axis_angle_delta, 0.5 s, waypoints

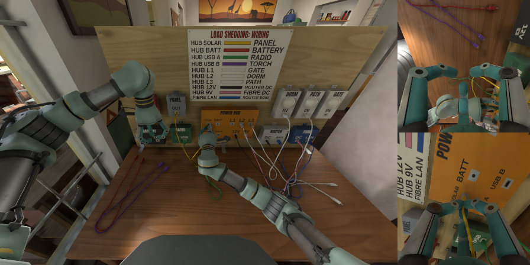R 692 -47 215, 100 -5 5, 5 17 -98, 1, tips 0 -9 145, 7 4 144, -7 4 143. L 532 184 269, 0 0 -100, 87 50 0, 26, tips 0 21 133, 18 -11 132, -18 -11 132. Base. Head 0 36. Camera 110 1 608, 81 0 -59, 0 -100 0

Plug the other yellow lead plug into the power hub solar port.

right position: -0.4 -0.1 0.0; rotation: -0.25 0.79 -0.56 0.1; gripper: 0.0; thumb: 0.0 1.3 -0.7; index: -1.7 -0.9 -1.1; middle: 1.5 -0.8 -0.9
left position: 0.2 0.0 -0.1; rotation: -0.53 0.84 -0.09 0.1; thumb: 0.0 0.0 0.0; index: 0.0 0.0 0.0; middle: 0.0 -0.1 0.0
base: 0.1 0.0 0.0
